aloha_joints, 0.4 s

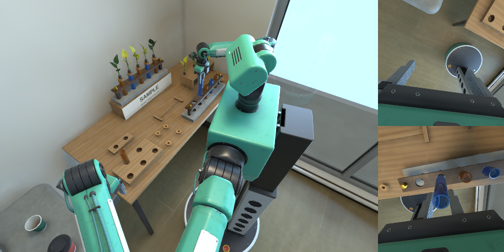R joints 83 99 -83 127 -89 89 -140, 367 -496 1082, 1 0 -100, -22 -97 0, 31. L joints 5 92 19 128 108 -108 41, 365 432 1222, 0 0 -100, 0 -100 0, 110. Torso joints 728. Base. Camera 66 548 1852, 23 -62 -75, -94 -35 0
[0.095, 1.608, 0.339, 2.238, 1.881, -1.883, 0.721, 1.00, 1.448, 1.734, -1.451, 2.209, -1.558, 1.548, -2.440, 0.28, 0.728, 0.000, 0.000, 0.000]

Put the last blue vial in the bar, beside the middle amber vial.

[0.095, 1.608, 0.340, 2.238, 1.880, -1.883, 0.721, 1.00, 1.420, 1.734, -1.476, 2.213, -1.586, 1.503, -2.436, 0.19, 0.728, 0.000, 0.000, 0.000]
